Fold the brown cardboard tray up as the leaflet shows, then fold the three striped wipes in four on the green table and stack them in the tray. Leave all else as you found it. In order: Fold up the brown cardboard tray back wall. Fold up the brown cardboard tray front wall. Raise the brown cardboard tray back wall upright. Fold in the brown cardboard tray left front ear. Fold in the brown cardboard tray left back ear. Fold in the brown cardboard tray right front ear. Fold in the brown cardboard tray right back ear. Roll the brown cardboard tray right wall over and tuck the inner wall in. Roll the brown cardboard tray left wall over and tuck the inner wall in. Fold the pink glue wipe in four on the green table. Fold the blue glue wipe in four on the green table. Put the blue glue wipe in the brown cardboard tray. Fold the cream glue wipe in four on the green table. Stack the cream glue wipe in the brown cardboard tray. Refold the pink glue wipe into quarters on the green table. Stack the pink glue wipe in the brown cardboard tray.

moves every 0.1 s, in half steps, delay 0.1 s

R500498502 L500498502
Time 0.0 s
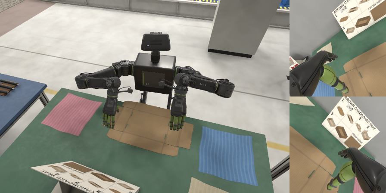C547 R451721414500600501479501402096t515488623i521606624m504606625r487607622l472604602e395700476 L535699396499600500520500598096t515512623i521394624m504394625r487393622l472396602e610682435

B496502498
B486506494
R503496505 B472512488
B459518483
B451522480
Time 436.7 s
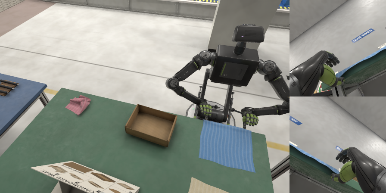C547 R603752436481506402499400494050t515514625i521579626m504579626r488580622l473582609e549739509 L662752417457506410503600506050t515486625i521421626m504421625r487421622l472418609e756750458

R496498491 L498498491
R498498491498500500500 L496498489498500500500
R498498489 L496500489498500502500
R496500489498500502500 L496500491498500502500
R498498491 L497498493
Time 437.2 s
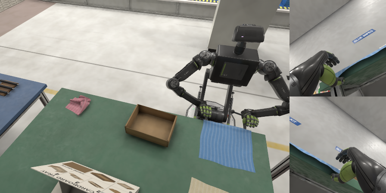C547 R602752433480504402499400496050t515514625i521579626m504579626r488580622l473582609e550739508 L661752414457504410502600504050t515486625i521421626m504421625r487421622l472418609e755750457

R499498496 L499498496
hold
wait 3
Rt500505500i500495500m500494500r500495500l500495500 L500498500t500494500i500505500m500505500r500505500l500504500
hold
Rt500506500i500494500m500494500r500495500l500495500 L500496500t500494500i500505500m500505500r500505500
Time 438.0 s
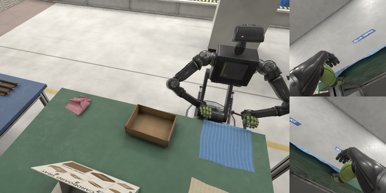C547 R601752432480504402499400497046t515516625i521577626m504577626r488578622l473579609e550739507 L661752413457504410502600503045t515483625i521423626m504423625r487423622l472420610e754751456

Rt500505500i500494500m500494500r500494500l500495500 L500498500t500495500i500506500m500505500r500505500l500504500
Rt500500499i500494500m500494500r500494500l500495500 L500498500t500495500i500506500m500505500r500505500
R500496500i500494499m500494499r500494500l500495500 Lt500495500i500506500m500505500r500505500l500504500
Ri500494499m500494499r500494500l500495500 Lt500495500i500506500m500505500r500505500l500504500
Rt500501500i500494500m500494500r500494500l500495500 Lt500494500i500506500m500505500r500505500l500504500
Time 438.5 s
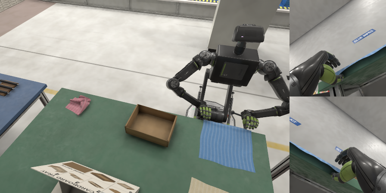C547 R601752432480504402499400496035t515517624i521568625m504567625r488569622l473572609e550739507 L661752412457504410502600503029t515475625i521432626m504431625r487431622l472426609e754751456

Rt500501500r500494500l499495500 Lt500494500i500506500m500505500r500505500l500505500
Ri500496500m500495500r500494500l499495500 Lt500494500i500506500m500505500r500505500l500505500
Ri500495500m500494500r500494500l500495500 Lt500494500i501506500m500505500r500505500l500505500
Ri500495500m500494500r500494500l500495500 Lt500494500i501506500m500505500r500505500l500506500
Ri500495500m500495500r500494500l500495500 Lt500494500i500506500m500505500r500505500l500506500
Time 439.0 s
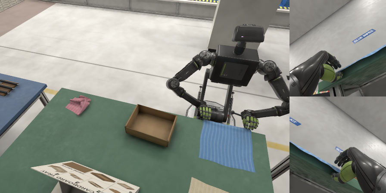C547 R601752432480504402499400496028t515517624i521560625m504559626r488560622l472564609e550739507 L661752413457504410502600503012t515467625i521441626m504438625r487438622l472433610e754751456

Ri500495500m500494500r500494499l500495500 Lt500494500i500506500m500505500r500505500l500506500
Ri500495500m500494500r500494499l500495500 Lt500494499i500507499m500505500r500505500l501506500
Ri500495500l500495500 Lt500493500i500507499m500505500r500505500l501506500
Rt500508499i500498499m501499499r500495500l500492500 Lt500493499i500507498m500505500r500505500l500506500
Rt501523496i499491496m501495497r500495500l500492500 Lt500493499i499503499m500505500r500505500l500506500
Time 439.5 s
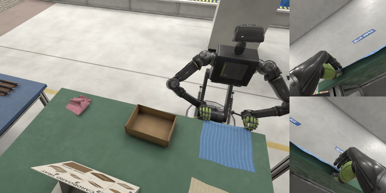C547 R601752432480503402499400497020t515517624i521553626m504551626r488551621l472556609e550739507 L661752413457504410502600503000t515461626i522446627m504446626r487446622l473443610e754751456

Rt503538489i498484492m501491495 Lt500497499m500506500r500506500l500506500
Rt505547481i498480490m501487494r500498500 Lm500506499r500505500l500506499
Rt505548479i499484492m501485493r501494497 Lt502481493i499513496m500505497
Rt505548479i499491496 Lt504465483i498521491m501509494
Rt506540481i499492497m500486494r501494497 Lt506454473i497528486m501512492
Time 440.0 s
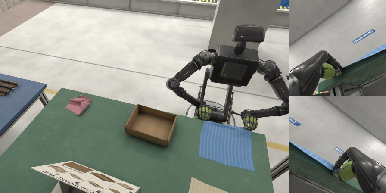C547 R602751432480503402500400497000t513533622i520539619m505547623r488546621l472549609e550739507 L661751413457503410502600503000t515460625i522446627m504449626r487453622l472451609e754751456

Rt507537482i499488494
Ri498487493
Rt507538481i498486492
hold
Rt508539480
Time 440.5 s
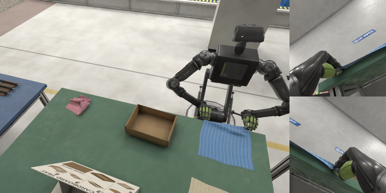C547 R602751432481503402500400497000t512535623i520540622m504546624r488542619l472549609e550739507 L661751413457503410501600503000t516457625i522445627m504450625r487453622l472451609e754751456

Ri498485491
hold
R496500499 L500500500
R498500502 L502500502
R500498502 L503498503
R499498504 L503498505
R499496504
R499498504 L502498502
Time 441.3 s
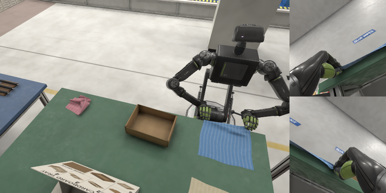C547 R602751432481503402499400497000t512535623i520540622m504546625r488542619l472549609e550739507 L661751413457504410502600503000t516457625i522446627m504450625r487453622l472451609e754750456

hold
hold
R500490500504500499500 L500488500502500498500
R500478498511500498500 L500478500509500496500
R500466498517500496500 L498464500516498493500e512476490
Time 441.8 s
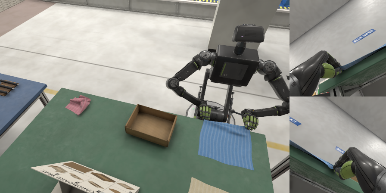C547 R602750432481506402499400494000t512535623i520540622m504546625r488542619l472549609e549738508 L660750413457506410503600505000t516457625i522446627m504450625r487453622l472451609e755750456

R502460498522500494500 L496456499518498492500
R503456497524500495500 L497454497521500490500
R501456496524500495500 L497456495523502489500
R499456494526500495500e485458505 L497458495523500489500
R497458493526500495500e485454503 L497458495523500489500
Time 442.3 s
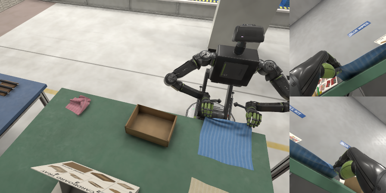C547 R602740431481527406494404473000t512537623i520542622m504546625r488542619l472549609e545730510 L660740412459527413512596524000t515456625i522445627m504450625r487453622l472451609e758743454

R497460493526500495500e487454501 L497458493523500489500
R497460493526500495500 L497460493523500489500
R497460495524500495500 L497460493523500489500
R499460496526500495500 L497460495525500489500
R499462496526500495500 L497462495523500489500e494454478
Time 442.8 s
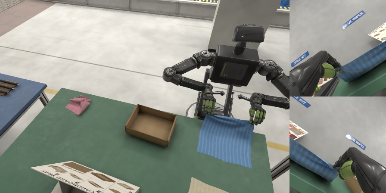C547 R601730429483550415490413451000t512538622i520542623m504547625r488542619l472549609e542718511 L659730410463549421521587545000t515456625i522445627m504450625r487453622l472451609e758734449

R499462496526500495500 L499464496523500489500e490450479
R499466496526500495500 L499466496525500489500e490452481
R499466496526500495500 L499466496525500489500
R497464495526500495500 L499464494523500489500
R497464495526500493500 L499464496523500489500
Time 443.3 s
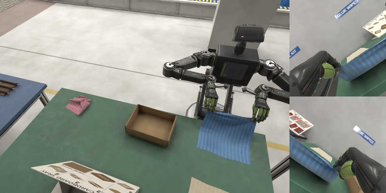C547 R601722428486569429486428432000t512539622i520543623m504547626r488542619l472549609e541707511 L658722409469569435530572563000t515455624i522445627m504450625r487453622l472451609e756721444

R499464496528502494500 L499466496525500489500
R499466496526502495500e507452495 L499468496523500489500
R498472498521500496500 L499472496519500490500
R498480500515500497500 L500478498514500493500
L502488500t506460475
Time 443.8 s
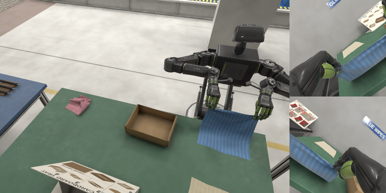C547 R601714427489584446483445418000t512539622i521543623m504547626r488542619l472549609e543695510 L658714408477583450536555575000t515455624i522445627m504449625r487453622l472451609e751711441

R500496502502500500500
L500498500500500500500
hold
L502498502
hold
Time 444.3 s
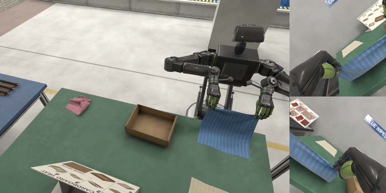C547 R601714427490585448483447417000t512540622i521543623m504548626r488542619l472549609e543694510 L658713408477585452536553576000t515455624i522445627m504449625r487453622l472451609e751709440

hold
R497500495504500499500 L497502493504500499500
R494504489511500498500 L493506484509500496500
R490510479519502498500 L487510475516502491500e481486492
R485512474524502495500 L483512466521502490500
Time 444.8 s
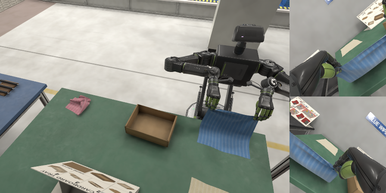C547 R600715425491588453482452414000t512540622i521544623m504548626r488542619l472549609e543694509 L657715406479587456538549579000t515455624i522445627m504449625r487453622l472451609e750709440

R484512472526502495500 L481512463522502491500
R484514470526502495500 L481514465521502490500
R486514468521502496500m502487492 L483512464519502490500
R486516468519500496500 L483512464518502492500
R484516468517500498500 L483514464516500491500
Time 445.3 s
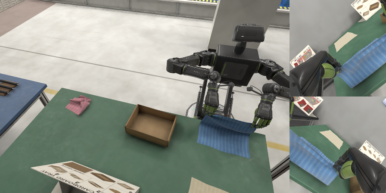C547 R596720417494596473479473406000t512540622i521544623m503548626r488542619l472549609e546692504 L652719397487596475543528586000t515455624i522445627m504449625r487453622l472451609e742707437

R482514468517502498500 L483514464514500491500
R485516466517502498500 L483514464514500493500
R485516466515500497500 L486514462514502493500
R485518466515500497500 L486516462514502493500
R484518468515502497500 L485516464514500493500
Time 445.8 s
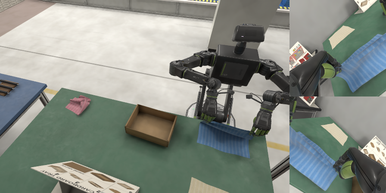C547 R592725408498599489478489403000t512541622i521544623m503548626r488542619l472549609e551693498 L648724387495599489545512588000t515454624i522445627m504449625r487453622l472451609e732706434

R486520470515502497500 L487518466514500493500
R487524473515502497500 L488522469514502493500
R487528473517502498500 L488526469512502492500
R489528475515502497500 L490528471512500492500
R489530477515502497500 L489530473514500493500
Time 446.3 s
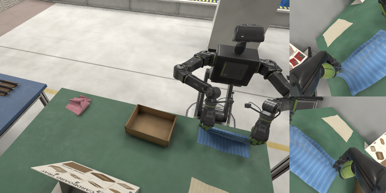C547 R588731400501600504476505403000t512542621i521544623m503549626r488542619l472549609e557695490 L644730378501600503547497588000t515454624i522445627m504449626r487453622l472451609e720705433

R489532477515502497500 L489530473514502493500
R491532478515500497500 L491532476512502492500
R492532482515500497500 L492534478512500492500
R491536484515500497500 L494536480510500494500
R491536486513500497500 L496536483508500493500
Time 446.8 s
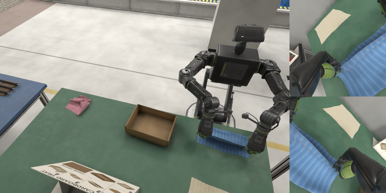C547 R586740395505598519476519405000t511542621i521544623m503549627r488542619l472549609e565698482 L641740372508598516547482587000t515452623i523444627m504448626r487453622l472451609e706705434

R494530489511500498500 L499530487507500495500
R495520493508500500500 L499520494505500497500
L502508498
R498500502 L504500499500500498500
L504498501
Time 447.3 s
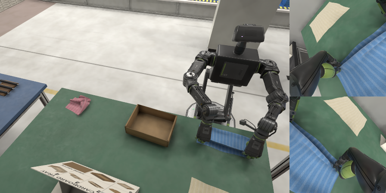C547 R585746392507596526477527407000t511542621i521544623m503550627r488542619l472549609e572701477 L640746370511597521546476585000t514452623i523444627m504448626r487453622l472451609e697705436

R497500503
hold
hold
hold
hold
R496498501 L504498499498500500500
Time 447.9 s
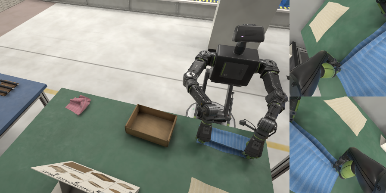C547 R585746392507596526477527407000t511542621i521544623m503550627r488542619l472549609e572701477 L640746370511597522546476585000t514451623i523444627m504448626r487453622l472451609e696705436

R495498497 L505496497
R493498492500502502500 L505496495498500502500
R491498492 L503496495496500501500
R493498494 L505498495
R493498496 L505498497
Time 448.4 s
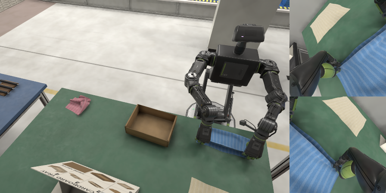C547 R584747390507596526476527407000t512542621i521544623m503550627r488542619l472549609e574701476 L639746368511597520547478585000t514451623i523444627m504448626r487453622l472451609e695705436

R494498499
hold
hold
hold
R502498502500500500500 L502498502500500500500
hold
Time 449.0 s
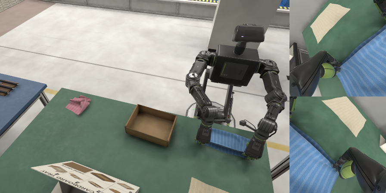C547 R584747389507596526476527407000t512542621i521544623m503550627r488542619l472549609e576701475 L639746368511597520547478586000t514451623i523444627m504448626r487453622l472451609e694705436

hold
hold
R502498502 L502498502
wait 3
Rt508530483
Rt508526487i498486492m502489493r500503501l499503500 Lt506471482i496525488m501509494r500497500l500497501
Rt505508497i500503500m501504497r499512502l498510501 Lt503494495i498508496m500497498r500492500l498490502
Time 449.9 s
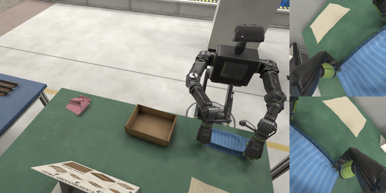C547 R584747389507596526476527407000t511542621i521544623m503550627r488542619l472549609e576701475 L639746368511597520547477585000t514451623i523444627m504448626r487453622l472451609e694704437

Rt504486503i502523503m501518498r498522503l499521501 Lt501520501i499488499m500487499r500480501l499480501
Rt504477504i500526502m502519499r499523502l501521500 Lt501528502i499484499m500484500r500481500l500478500
Rt504474504i499524500m502519500r501515500 Lt501532502i498482498m501482500r501487500l502485499
Rt501487501i499512499m501509500r501511500l501507499 Lt500517501i499490499m500489501r500491499l502492499
Rt500497500i500503500m500503500 Lt500505500i499498499m500495500l501497499
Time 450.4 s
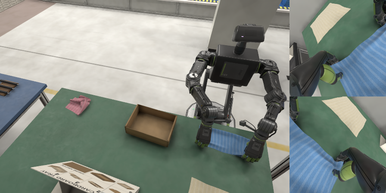C547 R584747389507596526476527407031t515524625i521569626m504569625r487566622l472572610e576701475 L639746368511597520547477586029t515475624i522430626m504432625r487433622l471428610e694704437

Ri500499500l500502500 Lt500498500i500501500
Lm500501500l500499500
hold
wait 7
R503496505 L503498507
R503496507500500502500
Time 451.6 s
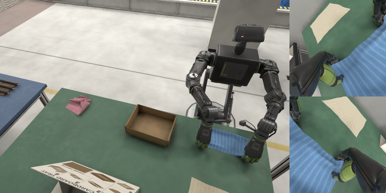C547 R584747389507596526476527407037t515521625i521572625m504572625r488572622l473575609e576701475 L639746368511597520547477585036t516479624i521427625m504428625r487428621l472425609e694704437

L505498505
R502498502
hold
L502498502
hold
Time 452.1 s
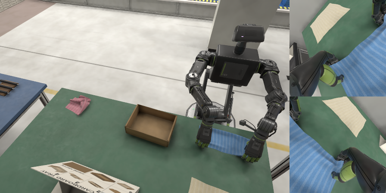C547 R584746389506596526476527407037t515521625i521572625m504572625r488572622l473575609e576701475 L639746368511597520547478585036t516479624i521427625m504428625r487428621l472425609e695705436

R498498502496500501500 L502496498496500501500
R493496496491500502500 L504494493493498505500
R490494490487500503500 L504494489489498506500
R489494485483500504500 L501494484486500507500
R491490484481500504500 L499492484484500509500
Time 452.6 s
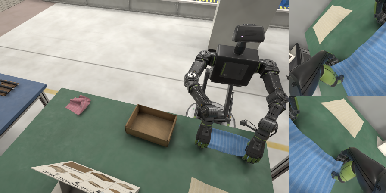C547 R583746388505598520475521405037t515521625i521572625m504572625r488572622l473575609e574701476 L639745366508599515546483587036t516479624i521427625m504428625r487428621l472425609e698706435

R495486487483500502500 L499488485484500509500
R498480491485500503500 L500482490488500508500
R501474494487500503500 L503476497490500506500
R500476498491500502500 L504476499491500504500
R502480498494500501500 L504482499493500503500
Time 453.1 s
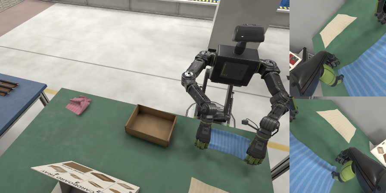C547 R581742383501600506475506403037t515521625i521572625m504572625r488572622l473575609e569701479 L639742362501600502547497588036t516479624i521427625m504428625r487428621l472425609e704707434

R502486500 L502488500
L502494502500500502500
L502498502
hold
Rt500499500i500501500m500501500r500502500l500501500 Lt499502500i500498500m500498500r500497500l500498500
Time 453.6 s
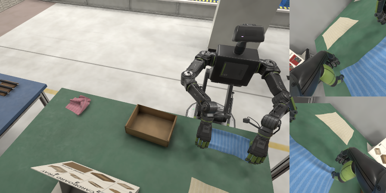C547 R581740383501600503475503403037t515521625i521572625m504572625r488572622l473575609e569700479 L639740361500600500547501588036t516479624i521427625m504428625r487428621l472425609e706707434

R501492506498500502500t500493500i500507500m500507500r500507500l500507500 L496494507500504500500t499514500i500486500m500486500r500486500l500486500
R499482512496500501500r500507500 L493486513500510500500t500526500i500475500m500475500r500474500l500478497
R498468520493500503500 L485478521500518500500t500531499i500473500m500474501r501474501l500477494
R496458528491500502500 L480472528500524498500m500479500r500480500l500484493
R495456534489500502500e465480531 L476476534500528500500i500492499r500489499
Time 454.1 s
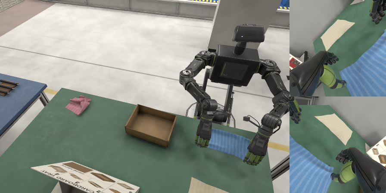C547 R581736385500600500475500403049t515515625i521579625m504579625r488579622l473582610e565699482 L637737363500600500554500584083t515502624i521403626m504405626r487404622l472404607e706707434

R492460539489500504500 L477484532500528500500i500497499r500495499
R488468545489498504500 L479494530500530500500
R486474548489498502500 L479498530500530502500
R483478550489498502500 L479502530500530502500
R485480550489498504500 L479500530500528502500
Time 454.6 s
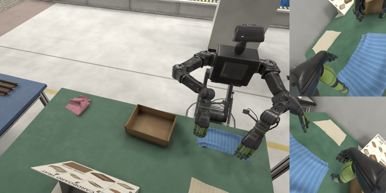C547 R578727395497599489476489404050t515514625i521579625m504579625r488580622l473582609e554696493 L631734372500600499575500567096t515513623i521396625m504394626r488393622l472396602e705707434

R485480552489498504500 L479500530500528502500
R485478552487496501500 L480500528500530500500
R487480550487496501500 L479500530500530500500
R489486553487496503500 L477500530500528502500
R493494554487496503500 L480502528500528502500e485500503
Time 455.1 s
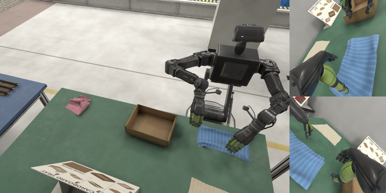C547 R573722408495597477479477405050t515514625i521579625m504579625r488580622l473582609e543697508 L624735379499600499590501543096t515513623i521396625m504394626r488393622l472396602e703709434

R496498556485496503500 L480504528500530500500e479494504
R500502557485496503500 L480508528500530500500
R500502557485496503500 L482520529500528500500
R500500557485496501500 L482528527502528502500
R498502557485496501500e484506572 L483534523502526500500
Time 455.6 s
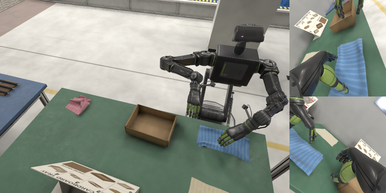C547 R572721423493593463483462409050t515514625i521579625m504579625r488580622l473582609e536701525 L618738387499600499599501517096t515513623i521396625m504394626r488393622l472396602e698710435

R500502549487496503500e488506563 L486530517500518500500
R500500539491496502500 L494526509500508500500
R503500523496498501500 L501518504
R502500509
hold
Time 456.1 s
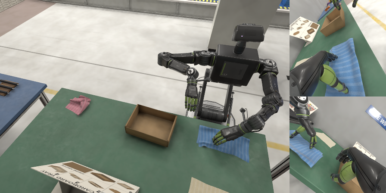C547 R571722434493588453487453413050t515514625i521579625m504579625r488580622l473582609e534703539 L615746391499600500600501503096t515513623i521396625m504394626r488393622l472396602e694713437

hold
hold
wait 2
R504496501 L502498498
hold
hold
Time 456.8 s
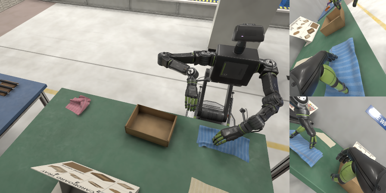C547 R571722434493588454487453413050t515514625i521579625m504579625r488580622l473582609e534704539 L615746390499600500600501503096t515513623i521396625m504394626r488393622l472396602e694713437

hold
L502500502
L504506501
L504510501
L502510500
L502508502
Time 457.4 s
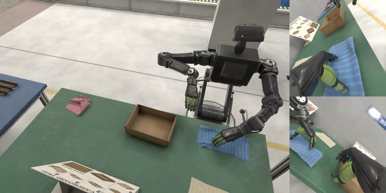C547 R571722434493588454487453413050t515514625i521579625m504579625r488580622l473582609e534704539 L615748390499600500600501503096t515513623i521396625m504394626r488393622l472396602e694714437

L503506503
L503506503
hold
Lm501500500
Lt501499501
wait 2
L504506501500498500500
L502506498500488500500
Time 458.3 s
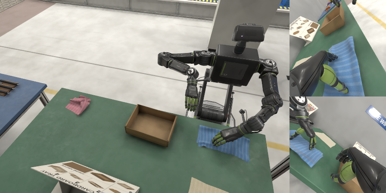C547 R571722434493588454487453413050t515514625i521579625m504579625r488580622l473582609e534704539 L615748390498600500600502503096t515513623i521396625m504393625r488393622l472396602e695715437

L501504496500478498500t502498501
L501504496500474498500
L503506497500472500500
L503506497500470500500
L501506496500470500500
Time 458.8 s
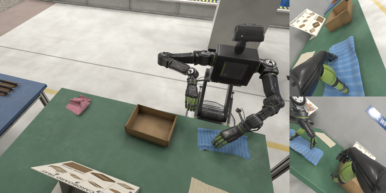C547 R571722434493588454487453413050t515514625i521579625m504579625r488580622l473582609e534704539 L614748389498600499598502521096t515513623i521396625m505393625r488393622l472396602e698716436

L501506494500472500500t502498501m499501501
L501506496502472498500
L501506496502470500500t502497501m498502500
L501506494500470500500
L503506495500472498500
